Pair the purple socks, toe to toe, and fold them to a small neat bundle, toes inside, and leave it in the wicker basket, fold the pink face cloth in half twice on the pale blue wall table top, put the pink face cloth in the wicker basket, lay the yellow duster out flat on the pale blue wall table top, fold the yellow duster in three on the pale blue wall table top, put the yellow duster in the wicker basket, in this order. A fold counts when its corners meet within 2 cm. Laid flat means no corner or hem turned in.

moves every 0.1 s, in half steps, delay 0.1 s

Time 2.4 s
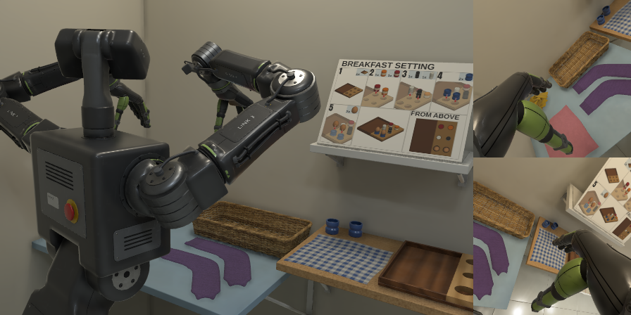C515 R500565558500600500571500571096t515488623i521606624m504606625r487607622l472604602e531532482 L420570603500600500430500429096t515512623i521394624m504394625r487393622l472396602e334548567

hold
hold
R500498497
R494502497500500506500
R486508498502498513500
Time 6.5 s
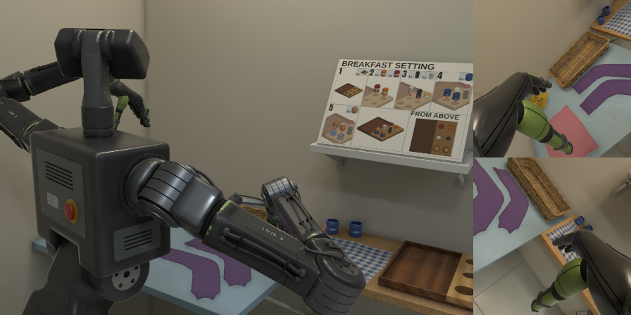C515 R529637525503600504517496598096t515488623i521606624m504606625r487607622l472604602e543607427 L420570602500600500430500428096t515512623i521394624m504394625r487393622l472396602e334548567

R494506486
hold
R501496499500500500500
hold
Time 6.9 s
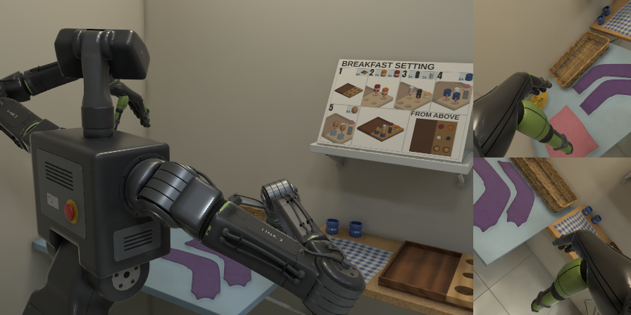C515 R527639522500600500519500598096t515488623i521606624m504606625r487607622l472604602e543607427 L420570602500600500430500429096t515512623i521394624m504394625r487393622l472396602e334548567

hold
hold
hold
R500498497
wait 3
L500498500
L500500503499502499500
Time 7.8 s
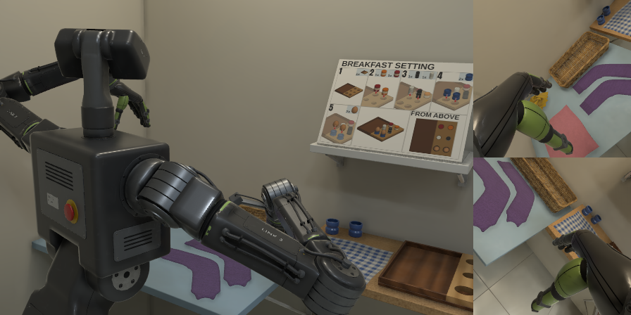C515 R528639522500600500519500598096t515488623i521606624m504606625r487607622l472604602e543607427 L420570602500600500430500428096t515512623i521394624m504394625r487393622l472396602e334548567

L501506511497506497500
L502510518496510496500
R499498499 L504516525495512493500
L507524531494514492500e509550532
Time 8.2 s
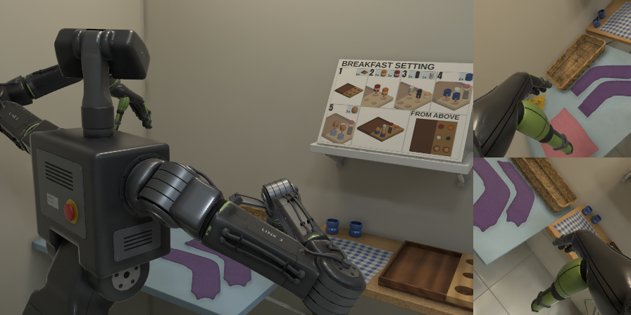C515 R528639522500600500520500598096t515488623i521606624m504606625r487607622l472604602e543607427 L421572607503600496425500433096t515512623i521394624m504394625r487393622l472396602e335554570

L512532535493518493500e515560540
L519540539491522492500e522566544
L527548541492526490500e529568545
L537558539494530492500e539570546
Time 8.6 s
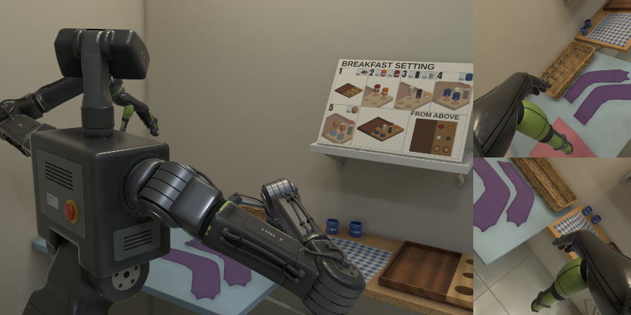C515 R527639522500600500520500598096t515488623i521606624m504606625r487607622l472604602e543607427 L425580614507599490417500444096t515512623i521394624m504394625r487393622l472396602e338564577

L550566535494532492500e549574550
L564574528494536492500e557572547
L576578521498540493500e571568546
L588582510500542494500e580562543
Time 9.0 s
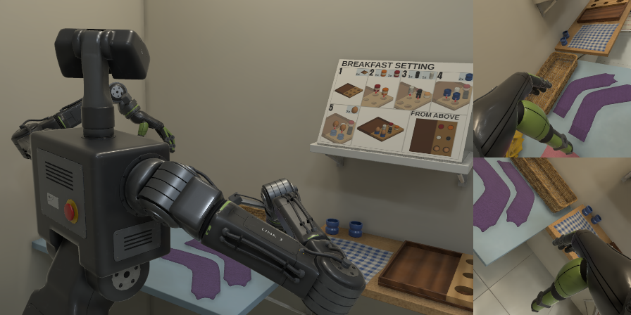C515 R527639522500600500520500598096t515488623i521606624m504606625r487607622l472604602e543607427 L437596621509598482405503468096t515512623i521394624m504394625r487393622l472396602e349580588

L598582500501544496500e590558538
L604580487504546496500e595552532
L609576475507546495500e600544527
L610568465508546497500e604538519
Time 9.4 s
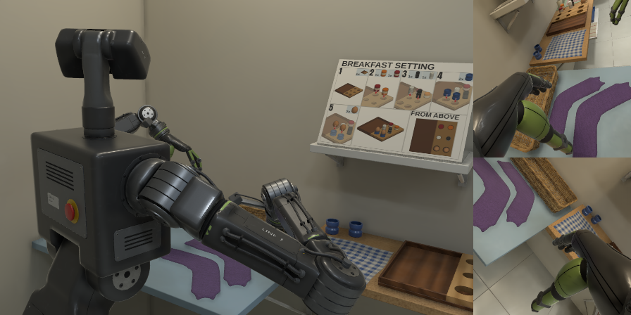C515 R528638522500600500520500598096t515488623i521606624m504606625r487607622l472604602e543607427 L462617619505598480401507508096t515512623i521394624m504394625r487393622l472396602e374596597

L608562455511548497500e604528514
L602556450513546498500e599518507
L594548448513544498500e596512501
L584542447514542497500e589508497
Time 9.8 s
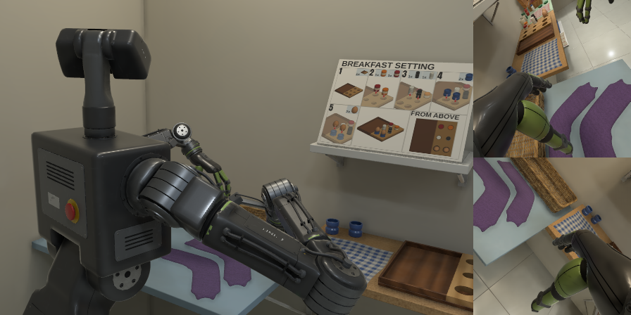C515 R528639522500600500520500598096t515488623i521606624m504606625r487607622l472604602e543607427 L483629610501599486408506539096t515512623i521394624m504394625r487393622l472396602e392600599

L573534450514538497500e579504494
L560526455513532498500e572500492
L551520459511528499500e558496490
L538516467510522498500
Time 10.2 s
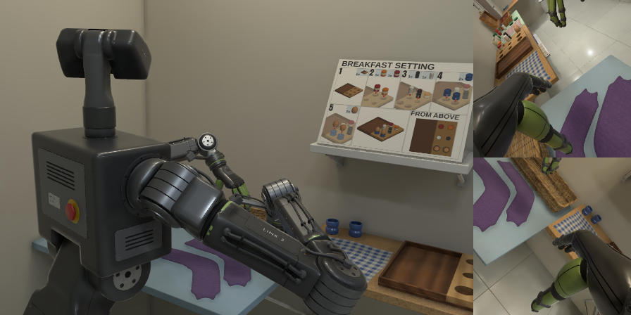C515 R528639522500600500519500598096t515488623i521606624m504606625r487607622l472604602e543607427 L498636599499600495423502563096t515512623i521394624m504394625r487393622l472396602e409601598

L527510476507516498500
L516506485504510498500
L505502491501506499500
hold
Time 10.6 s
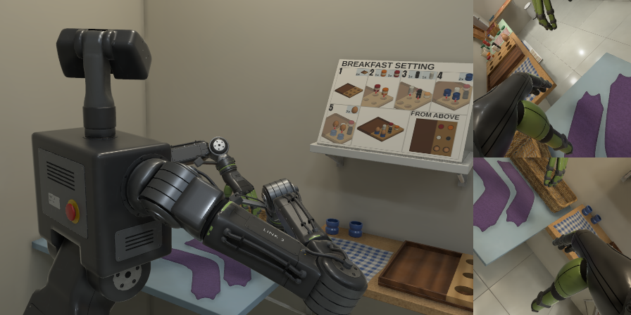C515 R528639522500600500519500598096t515488623i521606624m504606625r487607622l472604602e543607427 L504639595500600500430500572096t515512623i521394624m504394625r487393622l472396602e417600596

L497498497500500500500
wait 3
L499496499
L496494499
hold
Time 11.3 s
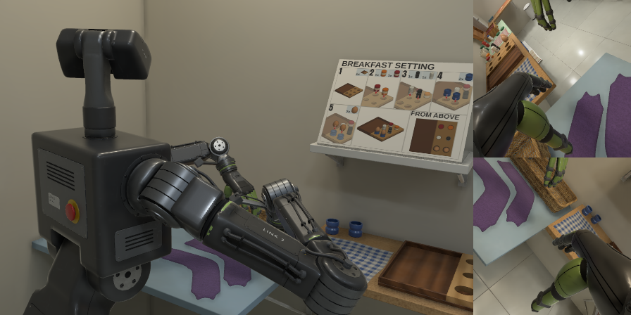C515 R528639522500600500520500598096t515488623i521606624m504606625r487607622l472604602e543607427 L504639595500600500431500572096t515512623i521394624m504394625r487393622l472396602e417600596

hold
hold
B502503503
B508512510
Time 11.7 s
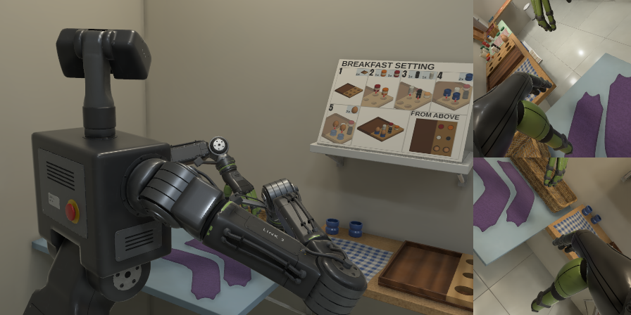C515 R528639523500600500519500598096t515488623i521606624m504606625r487607622l472604602e543607427 L503638595500600500431500572096t515512623i521394624m504394625r487393622l472396602e417600596

B517524520
B524535529
B529543535
B531547538
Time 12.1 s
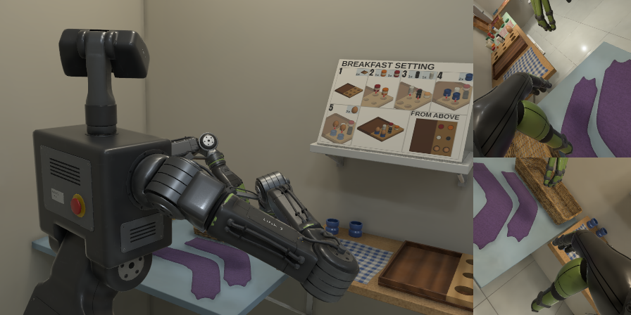C515 R522638543500600500513500599096t515488623i521606624m504606625r487607622l472604602e544608445 L493638613500600500426500567096t515512623i521394624m504394625r487393622l472396602e409600606

B530546537
B526540533
B520530525
B512518516
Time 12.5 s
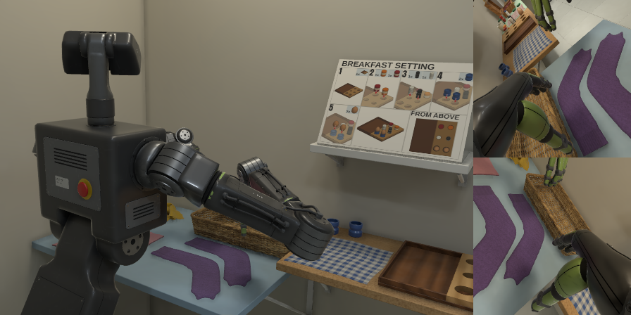C515 R507639578500600499501501600096t515488623i521606624m504606625r487607622l472604602e541607485 L470639645500600499419501558096t515512623i521394624m504394625r487393622l472396602e385600629

hold
hold
R504498493
hold
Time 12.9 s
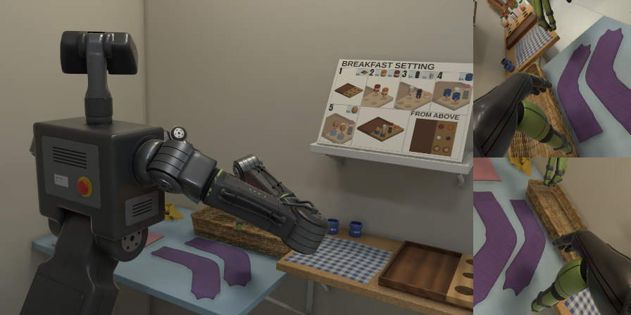C515 R507638578500600500500500600096t515488623i521606624m504606625r487607622l472604602e540607488 L469638645500600500418500558096t515512623i521394624m504394625r487393622l472396602e384600630

L496502507
hold
hold
hold
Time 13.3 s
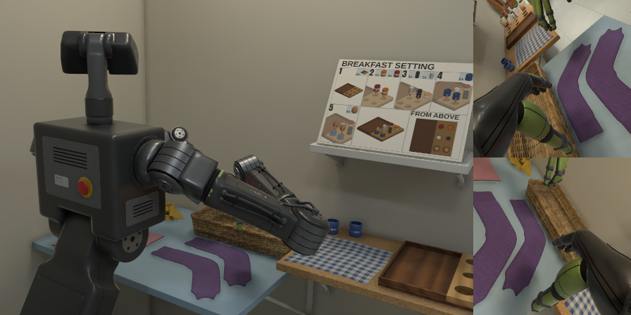C515 R506639580500600500500500600096t515488623i521606624m504606625r487607622l472604602e540607489 L469639646500600500418500557096t515512623i521394624m504394625r487393622l472396602e384600630

hold
hold
R499520499t500508501i500493501m500492500r500492500l500494503 L497520497501500499500t500492501i500507501m500508500r500508500l500506503
R497546500t500512501i500488501m500488500r500488500l500491505 L496546499504500496500t500489501i500512501m500512500r500512500l500509505
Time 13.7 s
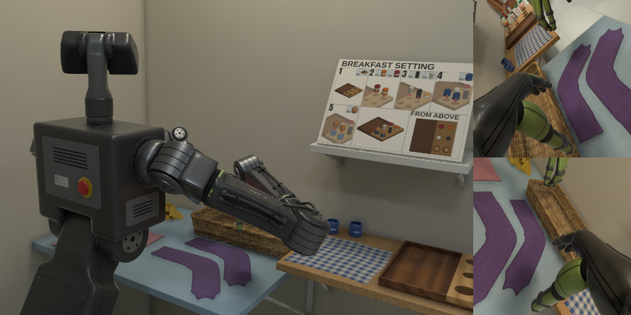C515 R507640579500600500500500600096t515490624i521604625m504605625r488605622l472603603e540608488 L469640646500600500418500557096t515510624i521396625m504395625r487395622l472397603e384601630

R497572497t500513501i500486501m500488500r500488500 L493572499508500494500t500487501i500514501m500512500r500512500
R496590496t500512500i500489500m500488500r500488500l501494503 L493590499510498492500t500488500i500511500m500512500r500512500l501506503
R496598496t500512500i500489500m500488500r500488500l501491503 L491600498510498492500t500488500i500511500m500512500r500512500l501509503
R497598497503500500500t500512500i500489500m500488500r500488500l501490502 L491600498510498492500t500488500i500511500m500512500r500512500l501510502
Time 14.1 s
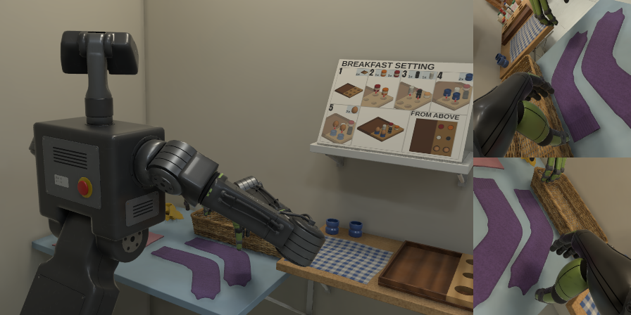C515 R506659579500600500500500600066t515506624i521587626m504588625r488588622l472593608e536614485 L468659646505600506418501557066t515494624i521413626m504412625r488412622l472408608e380611626

R498588496t500512500i500489500m500488500r500488500l500489501 L493588499508500494500t500488500i500511500m500512500r500512500l500511501
R498574496t500503500i500499500m500499500r500495500l500493500 L496572499507500495500t500497500i500501500m500501500r500506500l500507500e501526484
R499556499t501514498i500494499m500497499r500495500l500493500 L499556499t501486498i500506499m500503499r500505500l500507500e504518487
R499540499t500502500i500496500m500496500r500497500l500495500 L499540499t500498500i500504500m500504500r500503500l500505500e508514491
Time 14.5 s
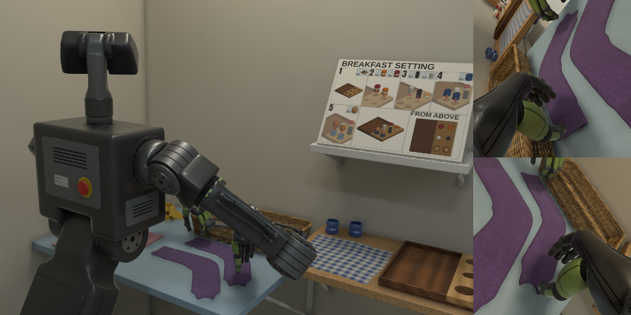C515 R506676578500600501500499600048t515517624i521579625m504580625r488578622l473580609e532620483 L467676646509599510418501557048t515483624i521421625m504420625r488422622l473420609e379617622

R499520499t500502500m500495500 L499520499t500497500m500505500
Rt500499500i500499500m500500501 Li500501500m500500501
Rt501513498i500493499m500498500 Lt501487498i500507499m500502500
Rt500499500i500499500m500499500 Lt499500500i500501500
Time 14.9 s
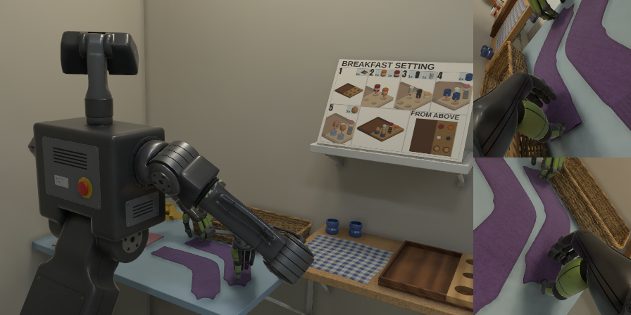C515 R506679578500600501500499600037t516523624i521573625m504577626r488575622l473577609e531621482 L468679646509599510418501557038t516478624i521427625m504424626r488425622l473423609e380618622

Rt499497501i500501500m500498500 Lt499503500i500499500
Lt499507501
hold
R497498500
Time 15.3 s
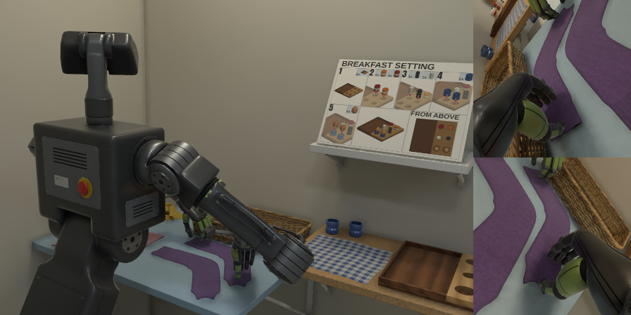C515 R506679578500600501500499600039t515520625i521574625m504575626r488575622l473577609e531621482 L467679646509599510418501557039t515480624i521426625m504426625r488425622l473423609e380618622

hold
hold
hold
R500500500 L499502499
R500508500 L497510500500500497500
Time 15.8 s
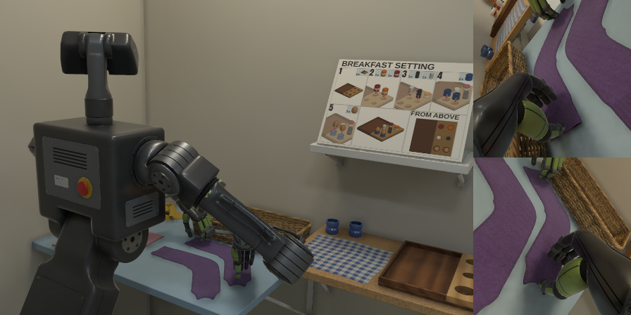C515 R506679579500600501500499600040t515519625i521574625m504575626r488575622l473577609e531621483 L467679646509599511418501557040t515481624i521426625m504426625r488425622l473423609e380618622

R499512499 L497512497
R499512499 L497510497
R499508499 L500508500
R499506499 L500506500
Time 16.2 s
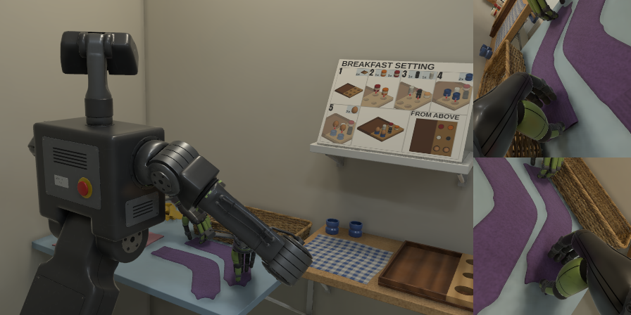C515 R506682579500600501500499600040t515519625i521574625m504575626r488575622l473577609e530623483 L467682646510599510418502557040t515481624i521426625m504426625r488425622l473423609e381620621

R499506499 L499504499
R499504499 L499504499
R499504499 L500504500
R499504499 L500504500
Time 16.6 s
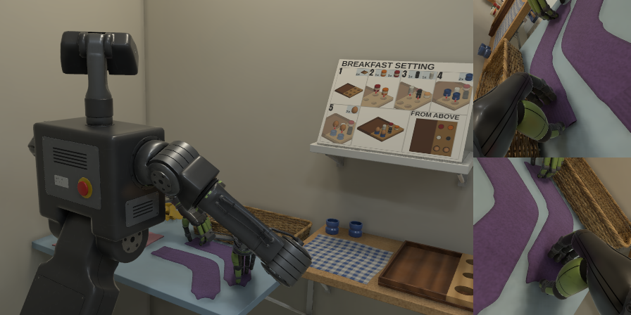C515 R506683579500600501500499600040t515519625i521574625m504575626r488575622l473577609e530623483 L467684646510599510418502557040t515481624i521426625m504426625r488425622l473423609e381620621

R499504499 L500504500
R499504499 L499504499
R499506501
R499506501 L497506500t501500500
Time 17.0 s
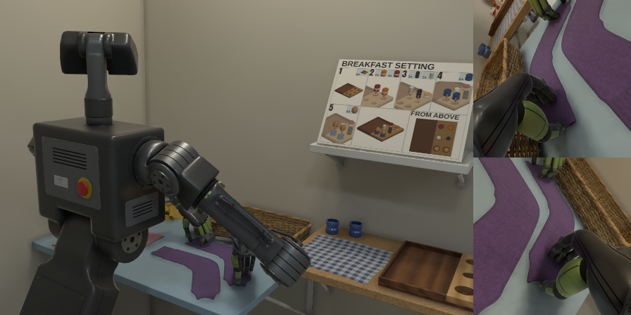C515 R506685579500600501500499600040t515519625i521574625m504574625r488575622l473577609e530623483 L468684646510599511418502557040t515481624i521426625m504426625r488425622l473423609e382620620

R499506499
L499504499500500500500
hold
Rm500501500
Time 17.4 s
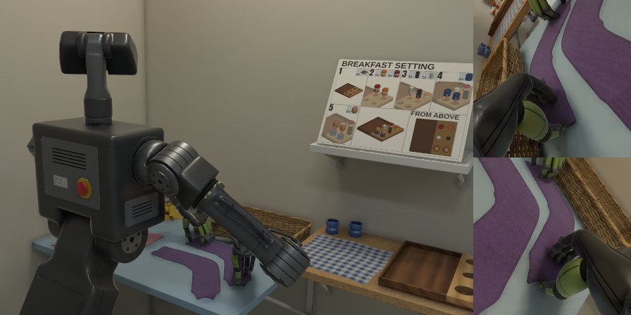C515 R506685579500600501500499600040t515519625i521574625m504574625r488575622l473577609e530624483 L468684646510599511418502557040t515481624i521426625m504426625r488425622l473423609e382620620

Lt501499500
Rt501501499
R500504497 Li500499501
Rt501502500i500501501
L496506499
Rt500501500m500502501
R499504499499502499500t500505500i500494500m500496501r500495500l500495500 L497506497t500495500i500507500m500505500r500505500l500505500
L500506497
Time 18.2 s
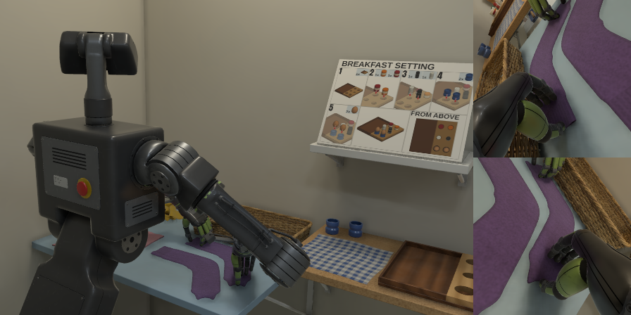C515 R506685579500600501500499600039t515520624i521574626m504574625r488575622l473577609e530624483 L468684646510599511418502557040t515481624i521426626m504426625r488425622l473423609e382620620

R500506500i500493499m500495500r500495500l500495500 L500506497i500508499m500505500r500505500l500505500
R500506500t500504500i500493500m500495500r500495500l500495500 L499506499t500496500i500508499m500505500r500505500l500505500
R500504500i500494500m500495500r500495500l500495500 L498504496m500505500r500505500l500505500
R500506500t500504500i500495500m500495500r500495500l500495500 L500504494t501496500i500505500m500505500r500505500l500505500
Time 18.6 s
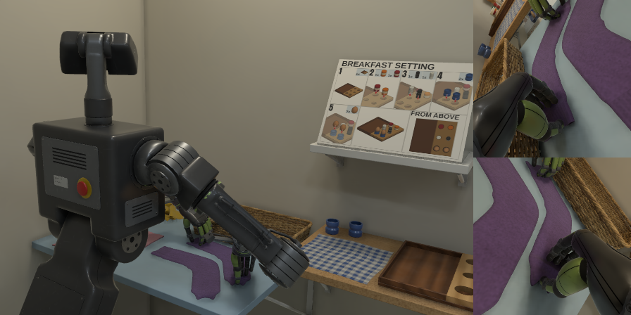C515 R506685580500600501500499600027t515525624i521566626m504568625r488568622l473570609e529624484 L468684646510599511418502557027t514476624i521435625m504433625r488432622l472430609e382620620

R500506500t500504500i500493500m500495500r500495500l500495500 L500506497t501496500i500505500m500505500r500505500l500505500
Rt500504500m500495500r500495500l500495500 L500506497t501496500i500505500m500505500r500505500l500505500
R499506499t499505500i500494500m500495500r500495500l500495500 L500506497t501495500i500505500m500505500r500505500l500505500
R499506499t499504500i500493499m500495500r500495500l500495500 L501506496t501495500i500505500m500505500r500505500l500505500
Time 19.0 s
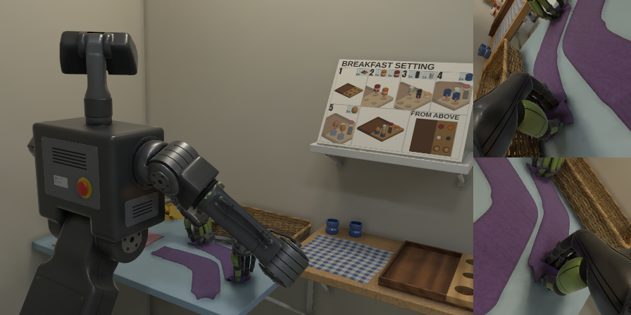C515 R506685581500600502501498600015t515530624i521558626m504561625r488561622l472563609e529625485 L469684645510599511418503557017t514472624i521441626m504440625r488439622l472437609e383621620

R499506499t500505500i500493499m500495500r500495500l500495500 Lt501495500i500505500m500505500r500505500l500505500
R500506500t500505500i500494500m500495500r500494500l500495500 L498506496t501495500i500506500m500505500r500505500l500505500
Rt500505500i500495500m500496500r500494500l500495500 L498506496t500495500i500506500m500505500r500505500l500505500
R499506499t500505500i500495499m500496500r500494500l500495500 L500506497t500495500i500507499m500505500r500506500l500505500
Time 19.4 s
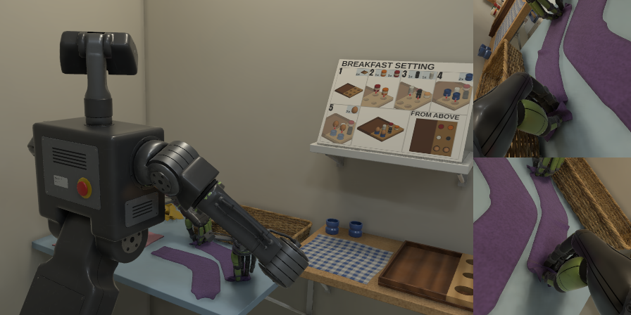C515 R506685582500600501501499600004t515534625i521552626m504556625r488555622l472557609e529625485 L470684645511599510418503557007t515467624i521446626m504445626r488444622l472443609e383621620

R500506500t500506499i500496498m500495500r500494500l500495500 Lt500495500i500507498m500506500r500506500l500505500
R500506500t500507499r500494500l500495500 L497506497t500494500m500506500r500506500l501505500
Rt500508499i500497499m500495500l501496500 L497506497t500493500i500504499l501504500
R499504499t500503499m500495500 Lt501490497i500505498m500503498
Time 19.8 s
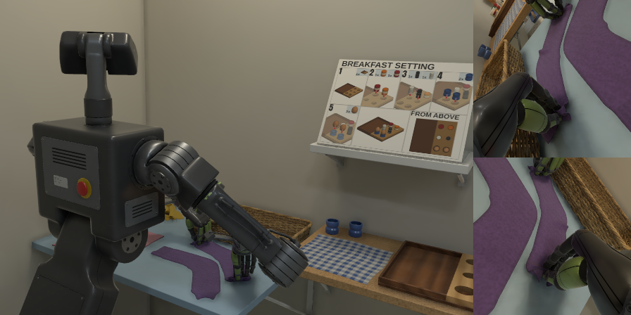C515 R506684582500600501500499600000t515536625i521550625m504551625r487548622l472551609e529625486 L470684645510599511418503557000t514465625i521450625m504451626r487452622l472449609e383621620

Rt501511497m500498499 Lt503476491i498514495m501507496
Rt503525491i498489496m500495497l500499500 Lt505464483i497519491m501511494
Rt504537483i498484492m501492495 Lt506461481i498521490m501512494
Rt505539480i498481490m501491495
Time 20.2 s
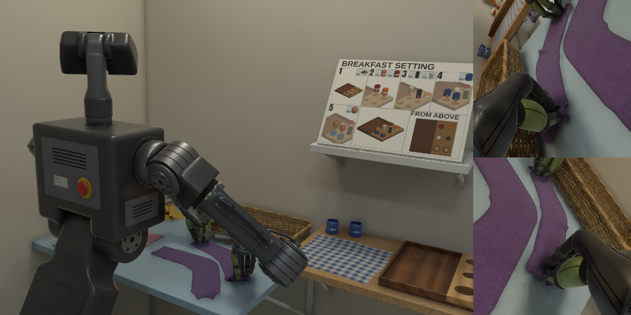C515 R506685582500600501500499600000t514537625i520550625m504549625r488547622l473549609e529625486 L470684645510599511418502557000t513463625i520451625m504451626r488453622l473451609e383621620

Ri499480490 Lt506463481
Lm501512493
hold
R497492494m501490495 L494494495
R494472489 L488474489500502503500
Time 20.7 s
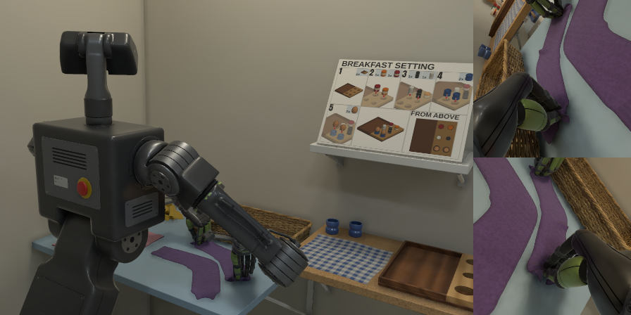C515 R506684582500600501501499600000t514539625i521550625m505550625r488547622l472549609e529625486 L470683644510599511418502557000t514462625i521451625m505451626r488453622l473451609e383621620

R490452488 L484456485499500504500
R484444482501500501500 L479444481497500503500
R480444474504498501500 L473444473493500502500
R476446467507496501500 L469446463486498501500
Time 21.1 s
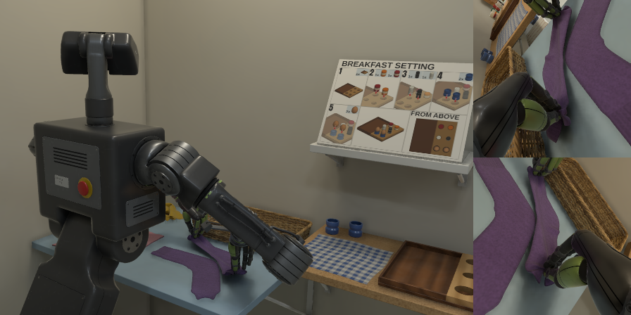C515 R503675579500600501500499600000t515539625i521550625m507550625r488546622l472549609e531622484 L467674641508599510418501557000t514462625i521451625m505451626r488453622l473451609e378618622

R473450462511494499500 L463452458482496499500
R473460459514494499500 L458458457479496497500
R470482462517494502500 L458480459480498492500
R469512469520498502500 L460510469482498487500
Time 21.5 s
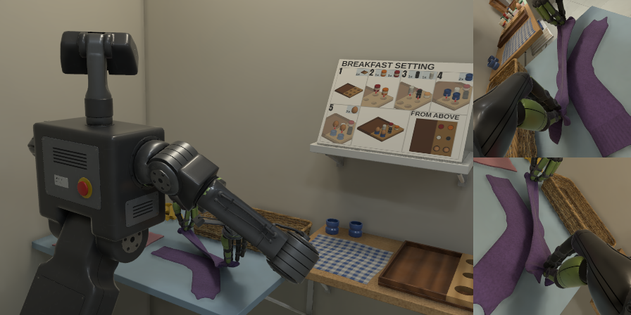C515 R496665570499599513496487599000t515539625i521550625m507550625r488546622l472549609e532616472 L457665631510599495416511554000t514462625i521451625m505451626r488453622l473451609e364617622

R469530475520500502500 L464532478487500485500
R466534477517500502500 L465536482489500485500
R468534479516500501500 L465534485492500485500e465514476
R469532477514500499500 L465532482492500488500
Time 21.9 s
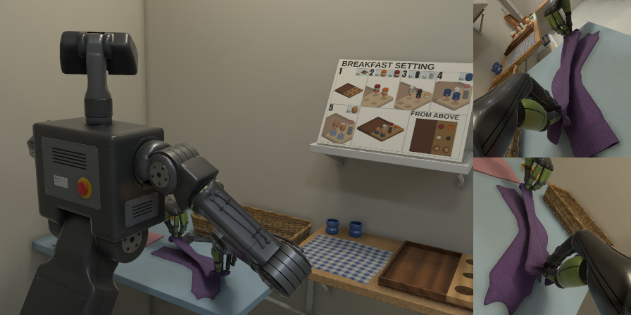C515 R490671566499597525496475597000t515539625i521550625m507550625r488546622l472549609e527618465 L451671627520597487418524552000t514462625i521451625m505451626r488453622l473451609e357621617

R469528477513500501500 L467526483494500489500
R472524480511500502500 L471524484494500492500
R482516487508500500500 L480516490497500494500
R493506493
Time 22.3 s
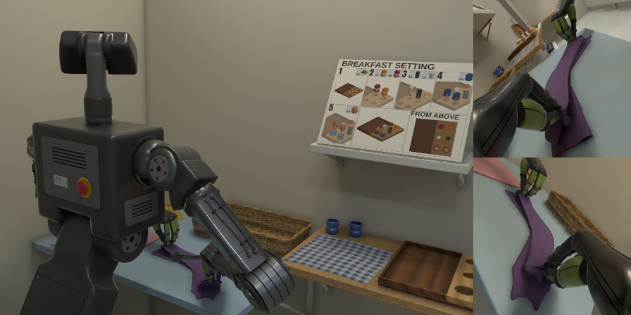C515 R484677562498594533496467594000t515539625i521550625m507550625r488546622l472549609e518623457 L444677624528594482420533550000t514462625i521451625m505451626r488453622l473451609e350623612

hold
L501498499
hold
hold
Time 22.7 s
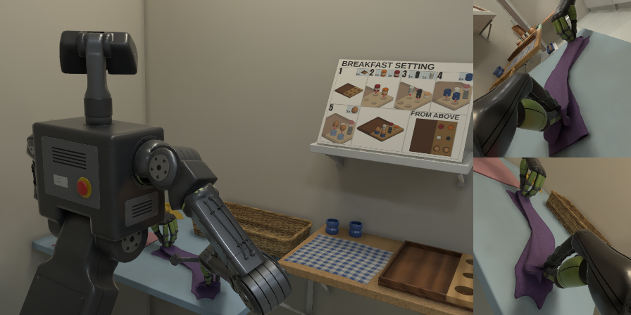C515 R484678562498594534495466594000t515539625i521550625m507550625r488546622l472549609e516624455 L444678623528594482420533551000t514462625i521451625m505451626r488453622l473451609e349624612

Rt505536482i498480491m498490495r500501500l500501500 L497498500i497520490m501511493
Rt503523489i499491496m497498497r499508501l498507501 L496496502t504477489i499509495m500502496r499492501l498493501
Rt501495499i500514502m499516500r499521501l497522502 L496496502t502503498i500488501m501487500r499481501l497481502
Rt501476500i500528500m499524500r500529500l499527501 L494496500t501523500i500475500m501471500r499474501l499473501
Rt501471501i500527499m500527500r500520499l502524499 L494496500t500529501i499476500m501476500r500476499l501477499
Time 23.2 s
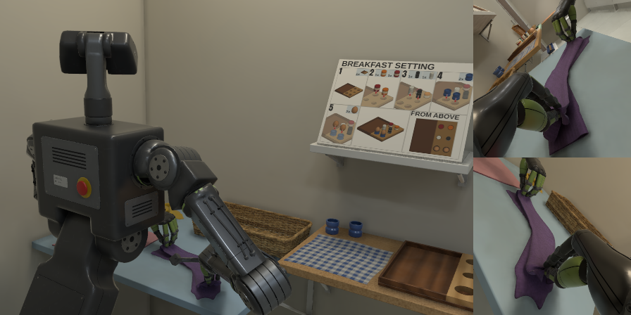C515 R484678562498594534495466594002t515540623i521557627m504558625r487560623l470563611e516624456 L443678624528594482420533551001t515460623i522444626m504445625r486440623l470438611e349624612

Rm499517500r501509499 L494496500t500523501i499481499m501486499r501486499
Rt500491500i500507499m500507500r501507499l502506498 L496496502t500509500m501492500r501492499l502493498
Rt500498500i500501500 L496494502t500501500m500495500
R498498496 L492488503i500499500
